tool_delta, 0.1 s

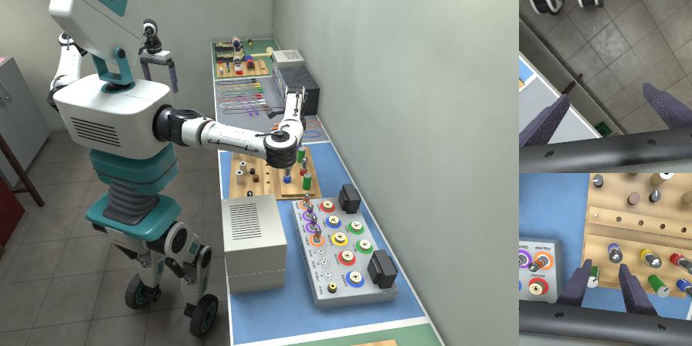R 113 742 984, 0 100 0, -4 0 100, 47. L -456 634 1378, 0 100 0, -93 0 37, 128. Base. Camera 916, -1 64 77, 100 1 0

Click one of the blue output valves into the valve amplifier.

R505519522499500501500 L500500500 B500500500
